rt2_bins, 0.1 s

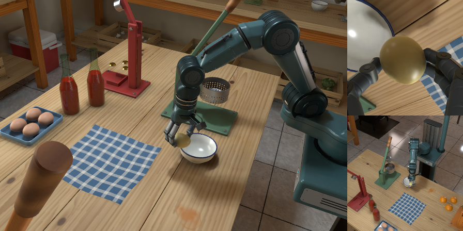R 499 130 97, 3 0 -100, 50 86 2, 42, tips 0 -31 122, 10 25 123, -10 26 123. Camera 268 850 712, 28 -77 -58, -92 -39 8

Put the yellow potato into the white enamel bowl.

0 120 118 126 128 130 116 188 128 128 128 128 128 128 128 128 128
